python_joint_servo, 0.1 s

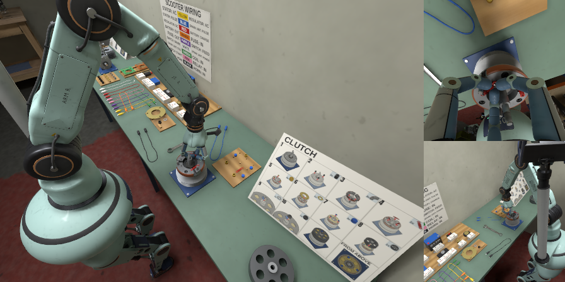R joints 11 23 123 -6 33 136, 357 -92 104, -11 -6 -99, -78 -62 12, 8, tips 0 -14 132, 11 6 132, -9 5 132. Torso joints 289. Base. Camera 109 -535 736, 41 55 -73, 79 -61 -2
arm.servo_j([0.190, 0.403, 2.138, -0.098, 0.584, 2.365])
arm.gripper.move(0.008)
arm.move_thumb(0.000, -0.014, 0.132)
arm.move_index(0.011, 0.006, 0.132)
arm.move_middle(-0.009, 0.005, 0.132)
torso.move(0.289)
base.move(0.000, 0.000, 0.000)

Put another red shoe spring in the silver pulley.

arm.move_thumb(0.000, -0.015, 0.132)
arm.move_middle(-0.010, 0.006, 0.132)
